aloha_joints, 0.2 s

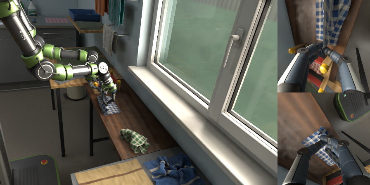R joints -20 14 69 -30 -63 -121, 562 -91 79, -8 4 -100, -86 50 9, 0, tips 0 0 143, 12 -2 144, -12 8 147. L joints -15 12 74 3 -96 15, 566 103 88, 49 0 -87, -87 1 -49, 0, tips 0 3 144, 12 -3 146, -12 -4 146. Torso joints 779. Base. Camera 183 -1211 822, 41 77 -48, 90 -42 10
[-0.264, 0.204, 1.295, 0.046, -1.679, 0.258, 0.00, 0.000, 0.003, 0.144, 0.012, -0.003, 0.146, -0.012, -0.004, 0.146, -0.343, 0.244, 1.212, -0.518, -1.094, -2.112, 0.00, 0.000, 0.000, 0.143, 0.012, -0.002, 0.144, -0.012, 0.008, 0.147, 0.779, 0.000, 0.000, 0.000]

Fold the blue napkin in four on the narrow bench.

[-0.273, 0.149, 1.381, 0.046, -1.702, 0.268, 0.00, 0.000, -0.026, 0.124, 0.012, 0.021, 0.132, -0.012, 0.021, 0.132, -0.361, 0.197, 1.288, -0.521, -1.129, -2.112, 0.00, 0.000, 0.027, 0.124, 0.012, -0.020, 0.132, -0.012, -0.020, 0.132, 0.779, 0.000, 0.000, 0.000]
